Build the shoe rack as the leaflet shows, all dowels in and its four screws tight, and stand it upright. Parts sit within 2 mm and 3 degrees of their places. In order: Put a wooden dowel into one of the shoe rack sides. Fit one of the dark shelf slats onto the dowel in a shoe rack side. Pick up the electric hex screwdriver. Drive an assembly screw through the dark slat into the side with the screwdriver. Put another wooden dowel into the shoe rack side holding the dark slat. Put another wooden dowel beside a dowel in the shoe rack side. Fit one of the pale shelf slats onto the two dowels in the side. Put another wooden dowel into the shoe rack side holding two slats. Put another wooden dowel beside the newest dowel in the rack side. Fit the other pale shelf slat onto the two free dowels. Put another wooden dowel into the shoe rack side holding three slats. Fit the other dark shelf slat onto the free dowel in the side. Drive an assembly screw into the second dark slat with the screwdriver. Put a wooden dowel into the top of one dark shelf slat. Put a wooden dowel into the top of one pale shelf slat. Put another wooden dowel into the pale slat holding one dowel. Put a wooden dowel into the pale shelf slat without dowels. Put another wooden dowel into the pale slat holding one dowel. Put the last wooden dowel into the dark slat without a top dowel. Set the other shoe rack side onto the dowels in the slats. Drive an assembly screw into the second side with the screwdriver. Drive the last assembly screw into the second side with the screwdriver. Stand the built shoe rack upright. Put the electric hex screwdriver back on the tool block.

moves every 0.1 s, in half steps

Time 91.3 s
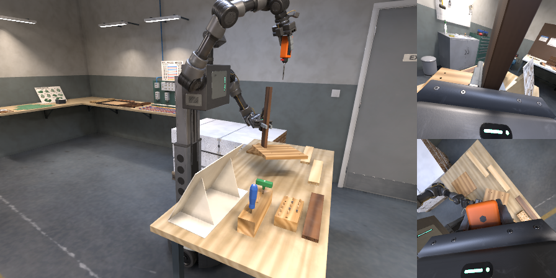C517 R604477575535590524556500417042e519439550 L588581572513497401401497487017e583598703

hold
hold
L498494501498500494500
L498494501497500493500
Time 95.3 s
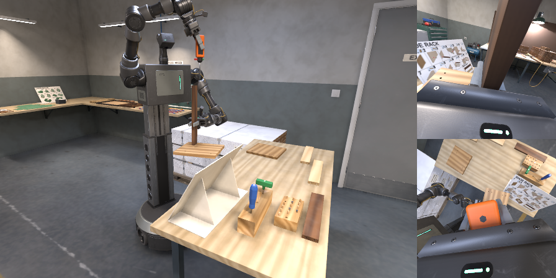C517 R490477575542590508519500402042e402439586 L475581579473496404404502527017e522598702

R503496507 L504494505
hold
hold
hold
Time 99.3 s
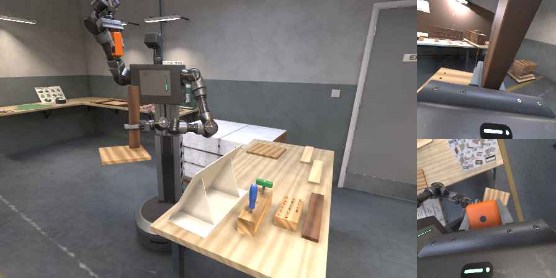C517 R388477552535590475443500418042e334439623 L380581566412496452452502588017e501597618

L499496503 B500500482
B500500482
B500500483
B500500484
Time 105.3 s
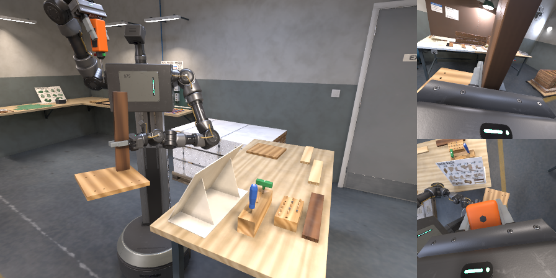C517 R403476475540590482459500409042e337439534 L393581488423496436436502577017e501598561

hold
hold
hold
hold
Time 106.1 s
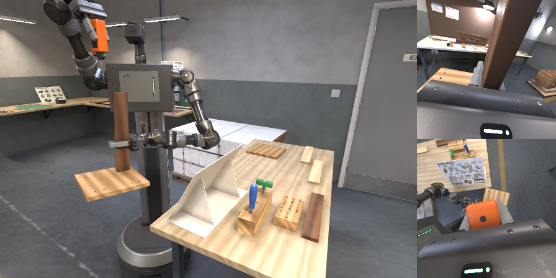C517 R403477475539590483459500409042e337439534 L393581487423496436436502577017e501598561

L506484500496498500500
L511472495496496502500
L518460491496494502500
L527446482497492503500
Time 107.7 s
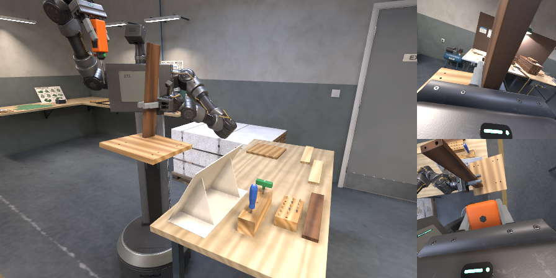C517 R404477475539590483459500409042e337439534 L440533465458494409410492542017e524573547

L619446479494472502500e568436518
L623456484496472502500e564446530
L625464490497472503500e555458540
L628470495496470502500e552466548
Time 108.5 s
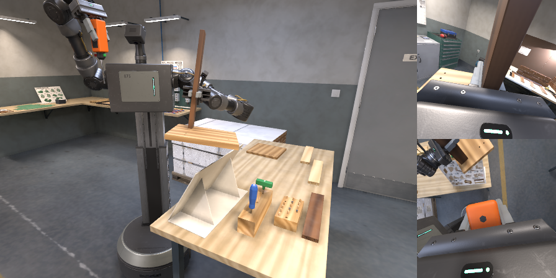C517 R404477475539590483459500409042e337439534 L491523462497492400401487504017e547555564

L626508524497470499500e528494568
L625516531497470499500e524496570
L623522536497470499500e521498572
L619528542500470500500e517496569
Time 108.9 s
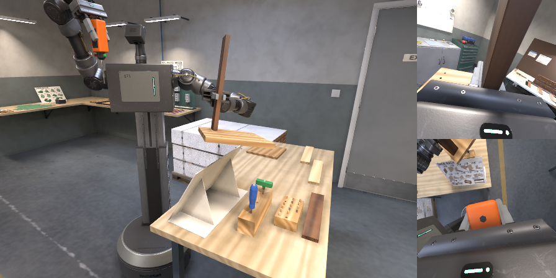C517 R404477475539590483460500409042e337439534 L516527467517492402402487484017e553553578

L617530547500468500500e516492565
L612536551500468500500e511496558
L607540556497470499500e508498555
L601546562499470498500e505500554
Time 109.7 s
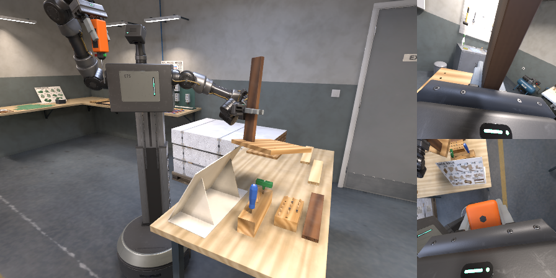C517 R404477475539590483459500409042e337439534 L558545490554493416417486447017e557550600

L575558584501472497500e492516544
L571560588501472497500e480538556
L563562591501472497500e463566569
L560566599501472497500e446582580
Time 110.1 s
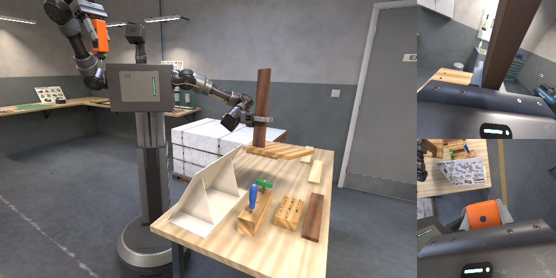C517 R404477475539590483459500409042e337439534 L573557506569493428428487432017e553556611

L553566604504472498500e438582581
L547566604504472498500e438570575
L539566605504472498500e436564570
L531566606503474497500e431558565
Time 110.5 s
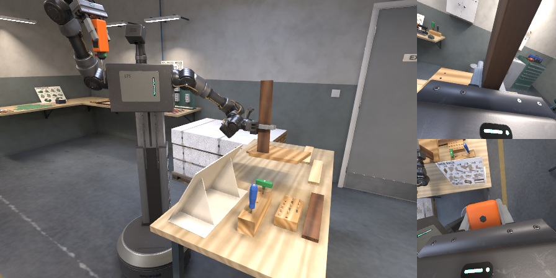C517 R404477475539590483459500409042e337439534 L583571526581495442442489420017e541570626

L524566607505474496500e433550562
L519568609507474497500e423550560
L512566609507474497500e428542556
L505566612506476498500e419542555
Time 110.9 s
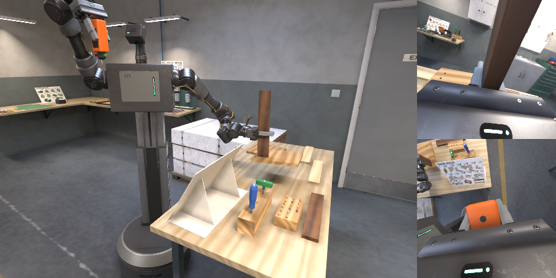C517 R404477475539590483459500409042e337439534 L588585547590496457456492410017e527580637

L498562611506476498500e416538549
L491562610507476497500e419532544
L486560607507478497500e414532538
L481556601507480497500e419526535
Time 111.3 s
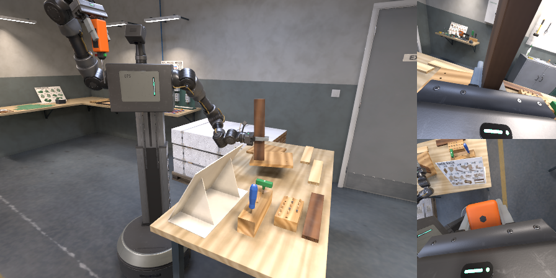C517 R404477475539590483459500409042e337439534 L587599569596495471471496404017e511586647

L480554593506482500500
L482552572506484500500
L485554554504490500500
L491550530503494503500
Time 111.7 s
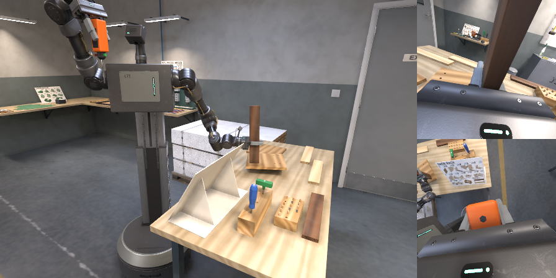C517 R404477475539590483459500409042e337439534 L584611584598497481481498402017e500590650

L496542510502498506500
L498532501
L498524501502500499500
L496514502
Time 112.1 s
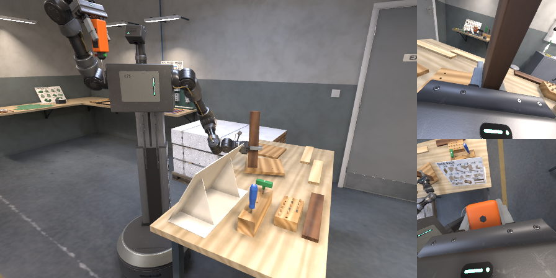C517 R404477475539590483459500409042e337439534 L584619585598500481481498402017e498591649

L496508502
L496506502
L499508503502498499527
hold
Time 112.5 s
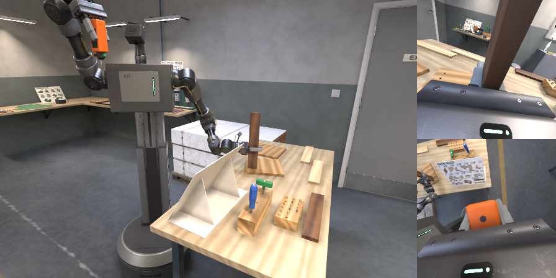C517 R403477475539590483459500409042e337439534 L584620585598501482482500402017e498592648

hold
L496502502498500496500
hold
hold
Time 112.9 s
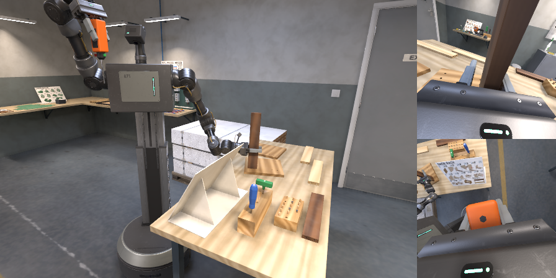C517 R404477475539590483459500409042e337439534 L584621585598500482482500402044e497592648

hold
hold
L492500501
L484500502
L468498507
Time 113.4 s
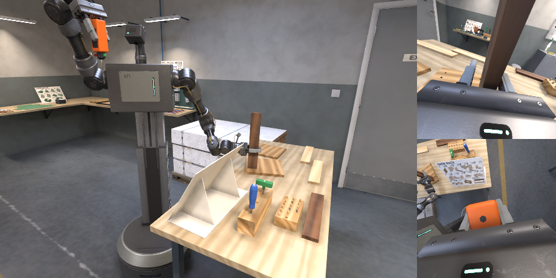C517 R404477475539590483459500409042e337439534 L582621586598500482482500402044e496593648

L452496509
L436496513e440506518
L425498513e425508518
L425498513e431504517
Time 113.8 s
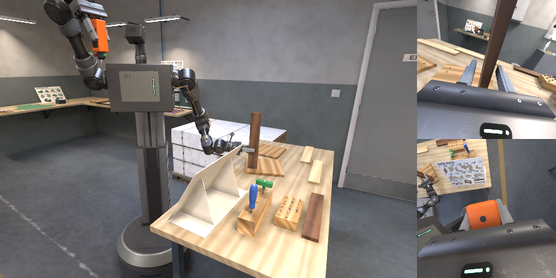C517 R404477475539590483459500409042e337439534 L571621588598500482482500402044e486593652

L432496513e434502514
L445498509e433502510
L460498508e447502507
L474500504
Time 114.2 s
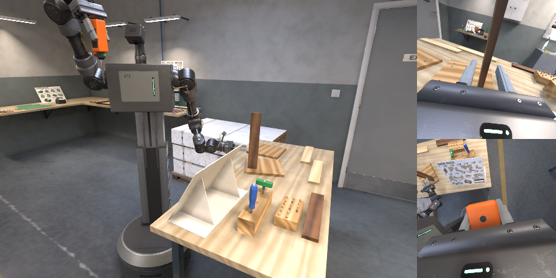C517 R403477475539590483459500409042e337439534 L560620590598500482482500402044e474594654

L484500504
hold
L498500501
hold
hold
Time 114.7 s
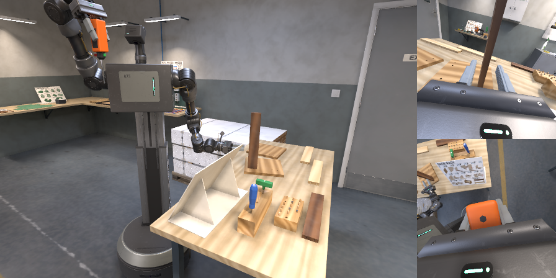C517 R404477475539590483459500409042e337439534 L557620590598500482482500402044e472594654

B500500502
B500500508
B500500517
B500500526
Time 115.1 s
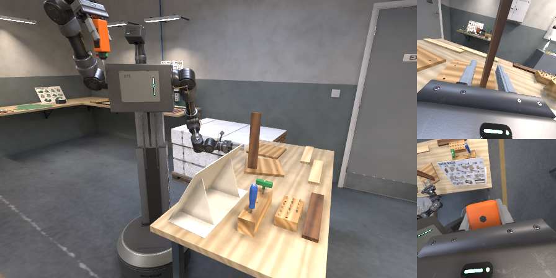C517 R406477475540590483462500408042e339439532 L557620594599500484484500401044e471594656

L501500502 B500500533
R503498501 L502500504 B500500542
R503498501 B500500549
B500500557
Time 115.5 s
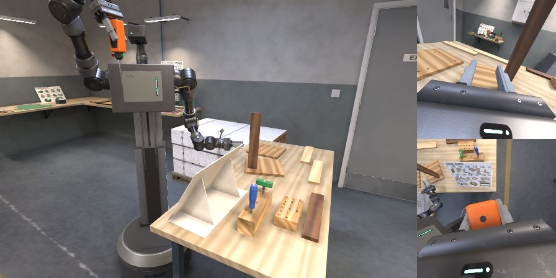C517 R420477476541590488471500404042e349439525 L558620609600500494494500400044e465594664

B500500561
R502498504 L501500502 B500500568
B499500573
R501498502 B499500577
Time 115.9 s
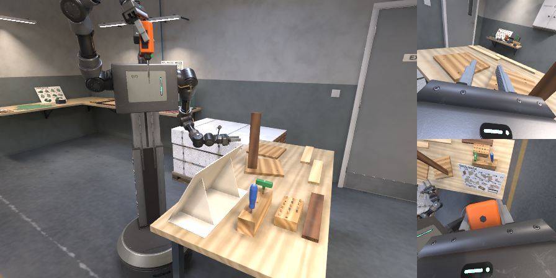C517 R449477483543590497492500400042e366439517 L555620643599500516516500401044e453593675

R501496502 L499500503 B499500581
B499500582
B499500584
B499500584
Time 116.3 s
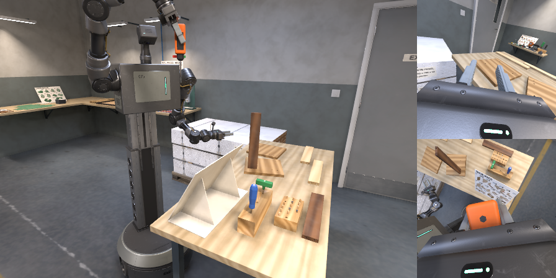C517 R479477499542590507517500401042e391439511 L543620679592500539539500408044e436593686

B499500584
B499500583
B499501580
B499501577
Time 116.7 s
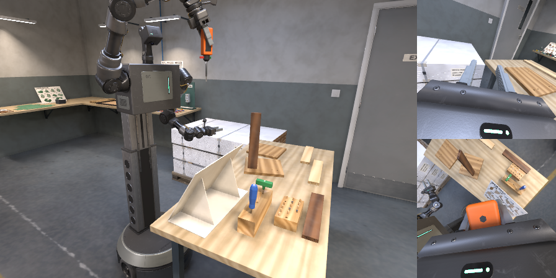C517 R504477521539590517540500408042e415439511 L521620712580500560560500420044e417593692

B499501573
B499501566
B499501562
B499501555
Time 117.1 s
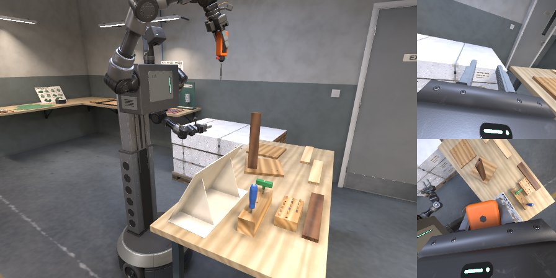C517 R518477541536590524556500417042e435439516 L501620732567500574574500433044e400593694

B499501548
R497498497 B499501541
L501498497 B499501532
B499501524
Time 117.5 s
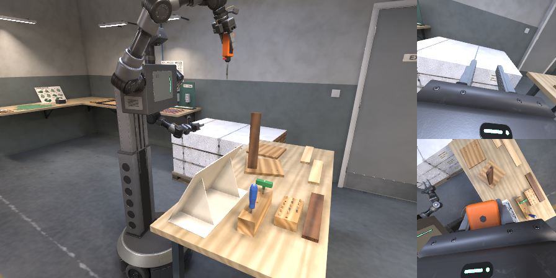C517 R526477557532590529567500426042e446439521 L483620744557500582582500443044e389593693

B500501516
R497498497 L502500499
B504501500
B513501499
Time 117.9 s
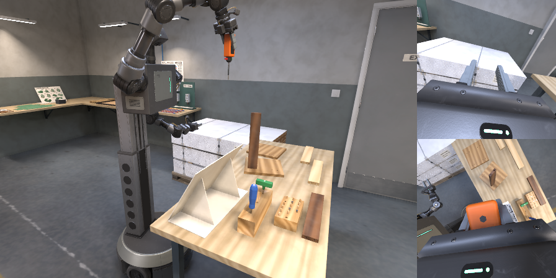C517 R528477562531590530570500428042e449439522 L479620747553500585585500447044e388594692

B524501497
B534500491
B543500488
B551499490
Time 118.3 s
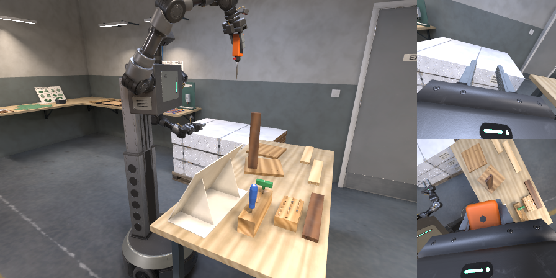C517 R542477560531590530571500429042e463439519 L490620745552500585585500448044e400594688

B558499490
B564499491
B567498493
B569498494
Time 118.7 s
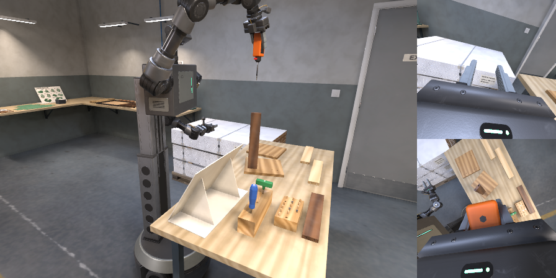C517 R567477551531590530570500429042e488439511 L516620736553500585585500447044e426594680

B570498496
B568498498
B564498498
B560498500
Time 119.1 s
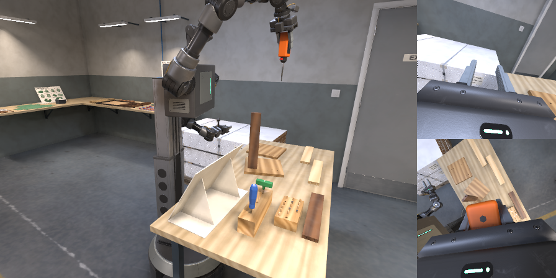C517 R595477541531590530570500428042e515439502 L546620727554500584584500446044e454594672

B553498501
B547499502
B536499503
B527499502
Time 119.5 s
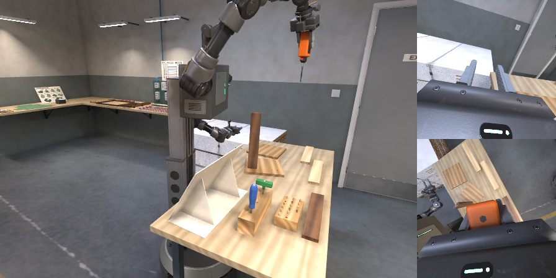C517 R615477535531590530569500428042e534439495 L565620720554500584584501446044e473594666

B517499502
B507499501
B500499494
B499499480
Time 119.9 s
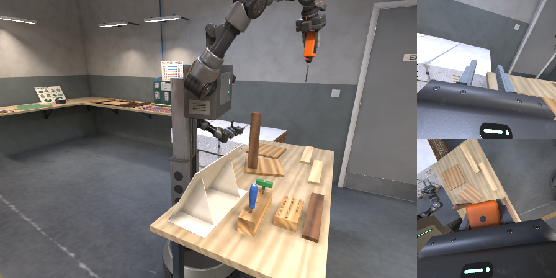C517 R618477533531590530569500428042e538439494 L569620719554500584584500446044e478594665

R495496498 B500499465
L502498495 B500499452
R503500490 L504498494 B500499442
B500499433
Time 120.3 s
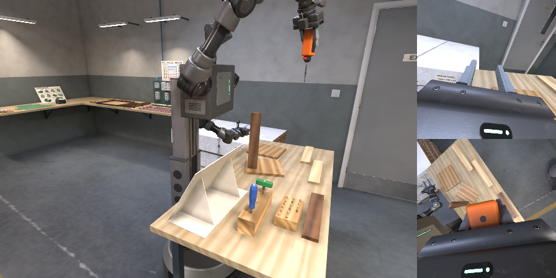C517 R610477517535590526559500420042e526439489 L587620708564500577577500436044e488594666

L500498500 B500499427
L498500501 B499499424
R496496502 B499499422
R497498499 B500499425
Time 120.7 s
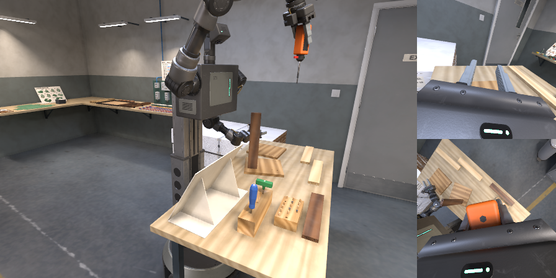C517 R592477493540590517540500408042e504439483 L612620684580500561561500420044e507594664

B500499429
B500499436
B500499445
R500498504 B500499456
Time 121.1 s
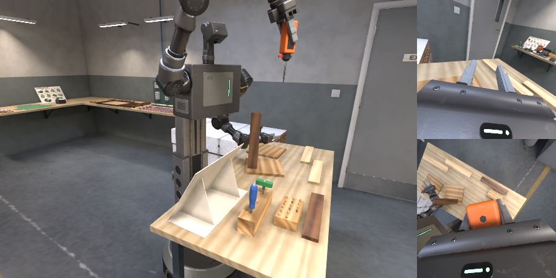C517 R573477474542590510522500402042e485439482 L629620658590500544544500410044e522594659

L499500503 B499498469
R502498506 L500500504 B499498482
hold
R503498503 L500500504
